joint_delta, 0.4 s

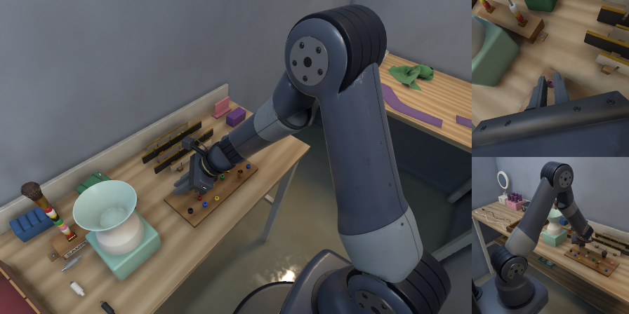R joints 17 46 101 -98 -34 -128, 559 -24 53, 53 42 -74, 62 -78 0, 14. Torso joints 512. Base. Camera 225 267 659, 33 -59 -73, -82 -56 8

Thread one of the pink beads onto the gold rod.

R466476328215306689495 B500500500
